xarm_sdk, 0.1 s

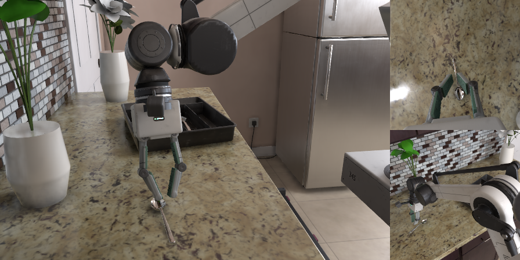R 701 205 66, -6 30 -95, 98 20 0, 12. Camera 704 749 370, -10 -94 -33, -99 11 -2
arm.set_servo_cartesian([701.2, 204.8, 66.2, -180.0, -17.9, 101.7])
arm.set_gripper_position(84)

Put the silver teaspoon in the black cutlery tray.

arm.set_servo_cartesian([700.0, 212.4, 56.8, -180.0, -18.2, 101.7])
